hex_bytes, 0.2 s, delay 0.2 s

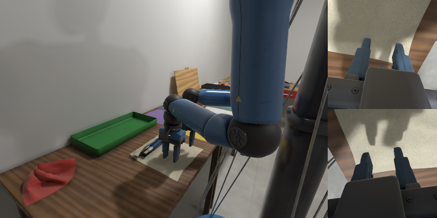R 126 406 727, 0 100 0, -84 0 54, 37. L 45 406 601, 0 100 0, 84 0 -54, 38. Base. Camera 456, 1 32 95, 100 -4 0

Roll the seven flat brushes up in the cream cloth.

80179E8538008008009B17EC86684880080080099D800800800
